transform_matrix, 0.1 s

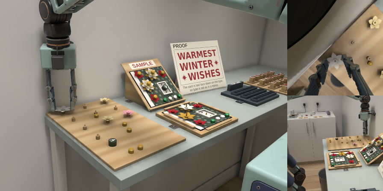R 735 34 43, 6 -4 -100, -56 -83 0, 44. Base. Camera 1 422 363, 66 -67 -34, -70 -71 4
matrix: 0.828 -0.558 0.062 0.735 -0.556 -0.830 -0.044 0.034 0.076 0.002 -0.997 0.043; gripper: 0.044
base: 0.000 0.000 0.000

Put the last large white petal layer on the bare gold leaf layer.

matrix: 0.828 -0.558 0.058 0.735 -0.556 -0.830 -0.042 0.034 0.071 0.002 -0.997 0.043; gripper: 0.039
